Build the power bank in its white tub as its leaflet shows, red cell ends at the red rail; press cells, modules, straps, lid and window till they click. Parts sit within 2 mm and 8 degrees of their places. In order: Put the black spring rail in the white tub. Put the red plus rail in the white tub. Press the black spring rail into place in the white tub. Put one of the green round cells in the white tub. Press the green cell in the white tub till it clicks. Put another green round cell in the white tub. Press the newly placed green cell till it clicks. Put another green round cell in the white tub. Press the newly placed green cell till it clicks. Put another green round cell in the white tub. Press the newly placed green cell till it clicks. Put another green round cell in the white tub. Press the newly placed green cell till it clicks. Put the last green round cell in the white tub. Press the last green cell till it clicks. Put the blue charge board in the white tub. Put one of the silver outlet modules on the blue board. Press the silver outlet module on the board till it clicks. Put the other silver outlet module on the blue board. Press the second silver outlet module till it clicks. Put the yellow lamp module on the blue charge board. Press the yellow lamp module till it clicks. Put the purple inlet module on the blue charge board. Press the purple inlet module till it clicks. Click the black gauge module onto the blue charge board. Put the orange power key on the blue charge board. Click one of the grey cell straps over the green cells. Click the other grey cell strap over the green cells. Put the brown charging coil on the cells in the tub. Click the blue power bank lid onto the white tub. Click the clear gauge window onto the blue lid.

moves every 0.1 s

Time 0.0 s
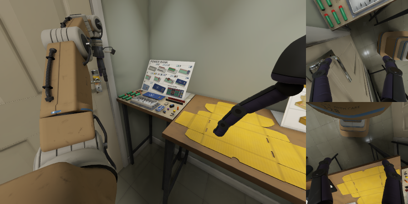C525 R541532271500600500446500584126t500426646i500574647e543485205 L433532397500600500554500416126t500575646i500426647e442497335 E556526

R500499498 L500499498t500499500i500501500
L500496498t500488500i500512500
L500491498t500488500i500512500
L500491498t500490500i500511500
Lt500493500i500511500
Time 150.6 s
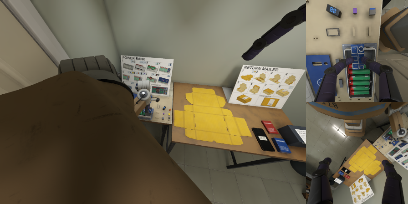C552 R552523277500600500451500587126t500426646i500574647e544477211 L493662356506600499485499401017t500518646i500484646e462612298 E560552

L500492498501513500500
L501495497502525501500
L502497497502533501500
L501498497502537501500
L501498497502538501500
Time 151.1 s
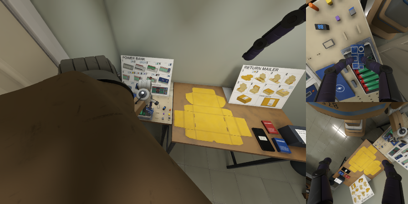C552 R552523277500600500451500587126t500426646i500574647e545477210 L494660355504600499441502419017t500518646i500484646e462612297 E560552

L502498496502539501500
L502498497501539502500
L501499497501538502500
L501499497501538501500
L502498496501537501500
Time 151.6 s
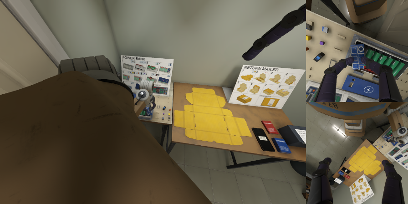C552 R552523277500600500451500587126t500426646i500574647e545477210 L495660354501600500402501480017t500518646i500484646e464612295 E560552

L501498497500531501500
L500499497500523501500
L500499498500512501500
L500498498500504500500
hold
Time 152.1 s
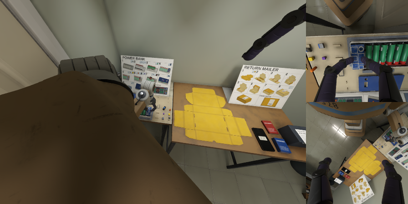C552 R552523277500600500451500587126t500426646i500574647e544477210 L495660353499600500401499516017t500518646i500484646e465612294 E560552

hold
hold
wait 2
L499500499500499501500
L499502500500499502500
L499504500
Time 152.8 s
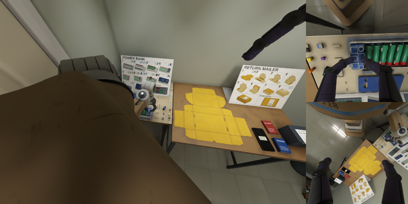C552 R552523277500600500451500587126t500426646i500574647e545477210 L495661354498600500401498515017t500518646i500484646e464612295 E560552

L499504499t500495498
L499502498t500497499i500505498
Lt500501500i500499500
Lt500503500i500495500
Li500494501
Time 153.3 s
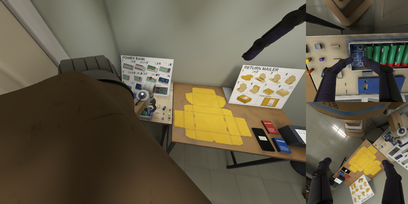C552 R552523277500600500451500587126t500426646i500574647e545477210 L495662354498600500401498515021t500520646i500482646e464612294 E560552

L500499499i500496501
Li500497501
hold
Li500496501
hold
Li500495501
L500498499i500495502
L500496499i500494502
L502494498i500497501
L510490496499500500500t500496499i500506498
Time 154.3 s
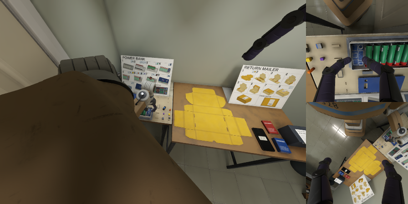C552 R552523277500600500451500587126t500426646i500574647e545477210 L495661354498600500401498515027t500521646i500477647e464612295 E560552

L521487493498500500500t500492498i500515495
L534491489496499500500t500501501i500501500
L544496486495498500500t500503501
L549499485494498500500i500494502
L550501485494498500500
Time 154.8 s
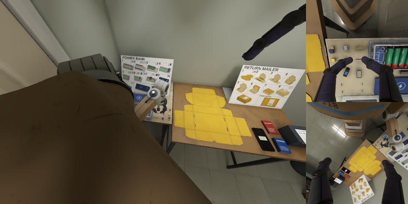C552 R552523277500600500451500587126t500426646i500574647e544477210 L515658348497600492401498513022t500520646i500481646e473611301 E560552

L545502486494498500500
L537501489495498499500
L525500492
L515499494499499499500
L506499496
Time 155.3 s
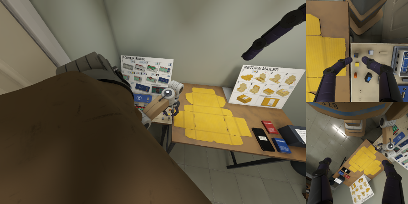C552 R551523277500600500451500587126t500426646i500574647e544477210 L532659343497599485401499511022t500520646i500481646e485609304 E560552

hold
hold
hold
hold
L499502499500502500500
L499507499500504500500
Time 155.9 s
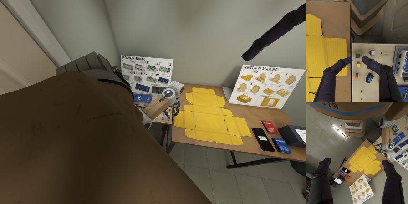C552 R551523277500600500451500587126t500426646i500574647e544477210 L533660342497599485401499511022t500520646i500481646e485609304 E560552

L499512499500505499500
L499516499500506499500
L499515499
L499512498
L499506498
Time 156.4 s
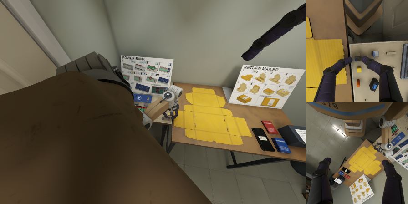C552 R551523277500600500451500587126t500426646i500574647e544477210 L532668342497599484402500518022t500520646i500481646e485609304 E560552

hold
hold
Lt500496500i500504500
hold
Lt500496500i500504500
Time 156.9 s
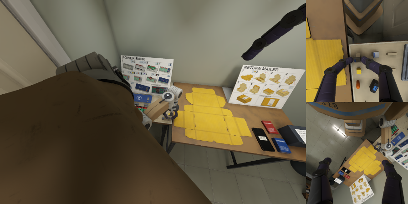C552 R551523277500600500451500587126t500426646i500574647e544477210 L532669342497599485402500518018t500518646i500483646e485609303 E560552

Lt500496500i500499500
Lt500496500i500499500
Lt500496500
Lt500495500
Lt500495500
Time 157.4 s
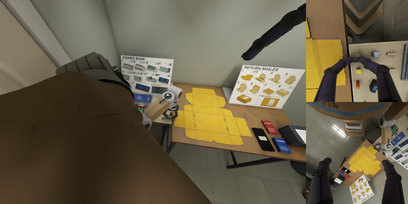C552 R551523277500600500451500587126t500426646i500574647e544477210 L532669342497599485402500518013t500513646i500483647e485609303 E560552

Lt500495500
hold
Lt500496498i500505498
hold
Lt500496498i500506499
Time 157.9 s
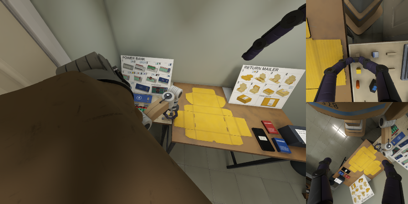C552 R552523277500600500451500587126t500426646i500574647e544477210 L532669342497599485402500518011t500511646i500484646e485609304 E560552

hold
Li500504499
hold
hold
L500499499503501499500
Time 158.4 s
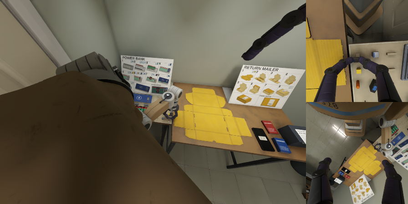C552 R551523277500600500451500587126t500426646i500574647e544477210 L532669342497599485402500518011t500511646i500484646e485609304 E560552

L500499499508501498500
L500498499514500497500
L499498499519499497500
L499499497521500496500
L499500495519500496500t500497499i500504499
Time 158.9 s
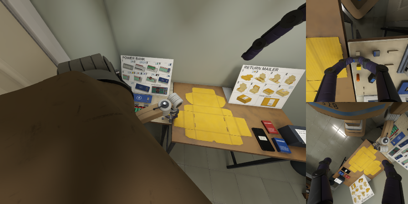C552 R551523277500600500451500587126t500426646i500574647e544477210 L532669343502599516402499519010t500510646i500483646e471611305 E560552

L499500495511500497500t500499500i500501500
Lt500501500i500499500
Lt500504500i500497500
Lt500505500i500497500
hold
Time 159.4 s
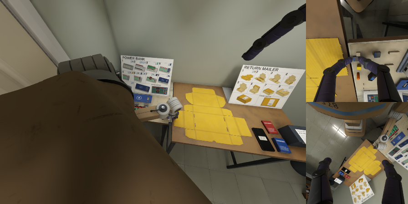C552 R551523277500600500451500587126t500426646i500574647e544477210 L532669342504597522402500519016t500512645i500480647e465610309 E560552

Li500501500
Lt500503501i500503500
Lt500503501
Lt500504501
hold
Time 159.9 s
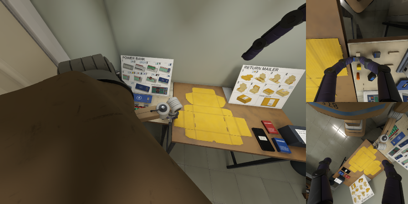C552 R551523277500600500451500587126t500426646i500574647e544477210 L532669342504598522402500519015t500514645i500483647e465610308 E560552

hold
Lt500503502
L500495499t500503502
L500487499
L501484501496500501500t500500499i500502500
L502489503487500503500t500499499
